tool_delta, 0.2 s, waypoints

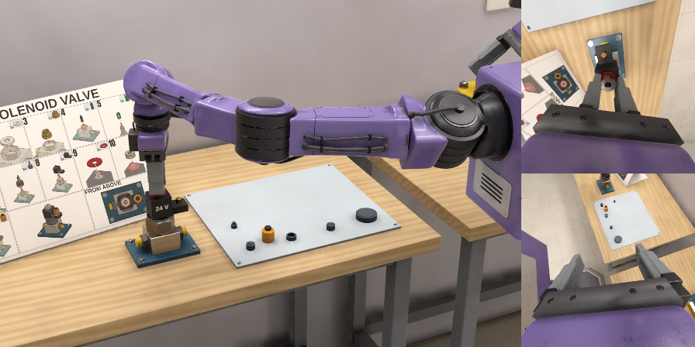R 420 609 1548, -74 67 -5, -18 -14 97, 94. L -214 791 1489, 0 100 0, 3 0 -100, 27. Base. Camera 1782, -1 46 89, 100 2 0

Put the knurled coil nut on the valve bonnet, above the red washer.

R500500500 L500500500500500501495 B500500500
